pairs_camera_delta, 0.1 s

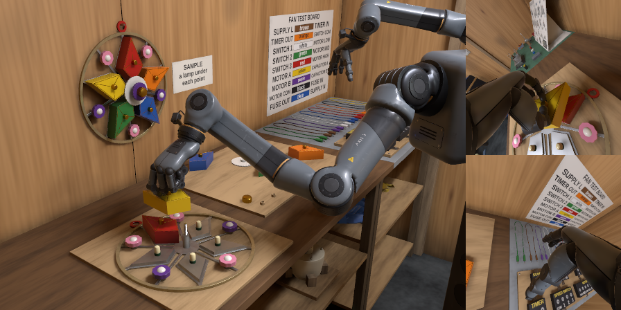R 383 -285 1572, 0 93 36, -30 -34 89, 96, tips 17 -13 122, 29 106 123, 6 107 125, -18 107 121. L -150 93 1037, -2 94 34, 62 -26 74, 2, tips 17 -32 107, 25 -56 109, 6 -45 63, -14 -43 56. Base. Camera 586, 0 -93 -36

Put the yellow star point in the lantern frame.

R: position x=+0 y=+0 z=+0 | L: position x=-3 y=+6 z=-16 rotation rx=-0.3 ry=-8.9 rz=-3.5 grip=-2 thumb thumb_x=+2 thumb_y=-6 thumb_z=-2 index index_x=-1 index_y=+5 index_z=-3 middle middle_x=+0 middle_y=+1 middle_z=+1 ring ring_x=+0 ring_y=+0 ring_z=+0 | base forward=+0 left=+0 turn_left=+0.0
